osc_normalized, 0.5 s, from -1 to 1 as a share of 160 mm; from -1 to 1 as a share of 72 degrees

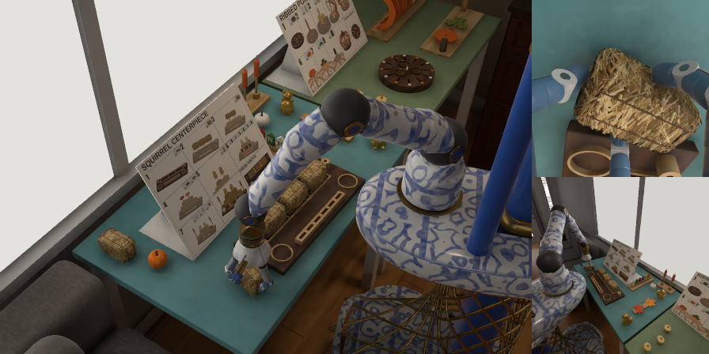R 448 248 35, 0 0 -100, 80 -60 0, 58, tips 0 -37 146, 33 18 146, -33 18 146. Base. Camera 163 1167 1320, 19 -69 -70, -97 -26 -1

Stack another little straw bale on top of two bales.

[-0.003, -0.001, 0.114, 0.000, 0.000, 0.000, 0.39, 0.000, 0.000, 0.000, 0.000, 0.000, 0.000, 0.000, 0.000, 0.000, 0.000, 0.000, 0.000]
